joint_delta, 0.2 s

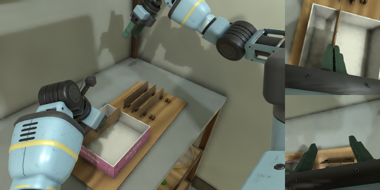R joints 91 13 -27 50 -133 85 3, 736 -200 248, 42 33 -85, 25 -94 -24, 70. L joints 66 28 -47 89 71 -78 143, 541 95 86, 10 -54 -84, -98 -20 1, 2. Torso joints 461. Base. Camera 140 345 559, 54 -58 -61, -70 -71 6

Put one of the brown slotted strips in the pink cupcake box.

R500500500499500499500500 L484495496482490520482498
